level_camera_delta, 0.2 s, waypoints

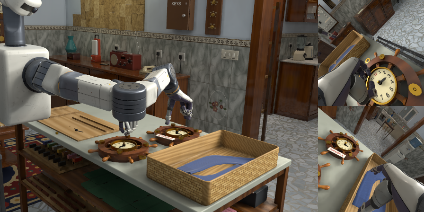R 89 396 1339, 0 100 0, 71 0 70, 96, tips 15 -13 123, 24 106 124, 7 106 126, -9 40 66, -21 39 59. L -136 516 1465, 0 100 0, -52 0 85, 7, tips 17 -32 105, 18 -64 108, 6 -43 74, -10 -41 65, -22 -40 59. Base. Camera 599, 1 25 97, 100 -3 0

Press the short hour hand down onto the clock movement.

R500500500t500500500i500500500m500500500r500500500l501500501 L500500500500500500501t500501501i500500500m500500500r500501501l500500501
